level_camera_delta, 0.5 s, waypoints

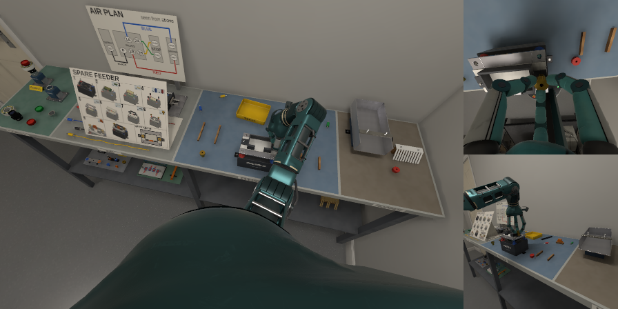R 173 681 462, 0 100 0, 65 0 -76, 18, tips 0 -17 152, 17 10 152, -13 8 152. Base. Camera 1688, 0 86 52, 100 0 0

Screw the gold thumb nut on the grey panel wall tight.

R500501501500554500484t500521489i471484481m526485482 B500500500
